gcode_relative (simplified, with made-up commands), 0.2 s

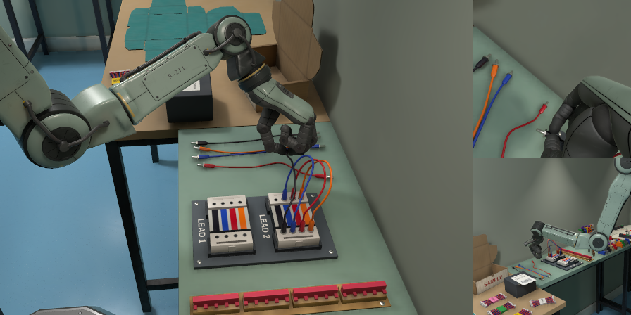R 587 169 54, -5 -27 -96, 97 -24 1, 0, tips 23 45 129, 25 66 131, 8 53 81, -13 50 72. Base. Camera 416 -525 633, 8 77 -64, 100 -9 1

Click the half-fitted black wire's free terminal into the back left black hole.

G91 G1 X0.5 Y0.2 Z11.3 A-3.3 B0.0 C6.3 S0.0
M100 (middle) 0.0 0.0 -1.0
M100 (ring) 0.0 1.0 -1.1
